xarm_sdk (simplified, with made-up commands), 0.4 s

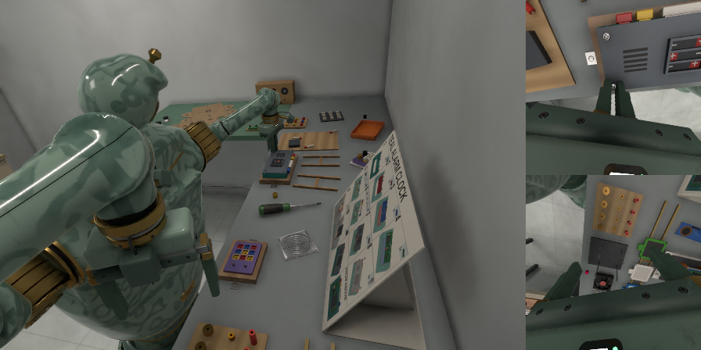R 347 -182 1081, -1 0 -100, 82 57 -1, 110. L 146 665 858, 0 1 -100, -20 -98 -1, 8. Base. Camera 598 -350 1404, -39 76 -51, 91 39 -12
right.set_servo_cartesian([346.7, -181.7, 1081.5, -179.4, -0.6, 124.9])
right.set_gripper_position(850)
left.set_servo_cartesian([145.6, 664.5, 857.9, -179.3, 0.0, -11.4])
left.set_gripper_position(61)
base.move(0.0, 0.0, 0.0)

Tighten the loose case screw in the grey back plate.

right.set_servo_cartesian([346.5, -181.8, 1081.4, -179.4, -0.5, 124.9])
left.set_servo_cartesian([144.6, 664.4, 858.4, -179.2, 0.3, -11.6])
left.set_gripper_position(177)
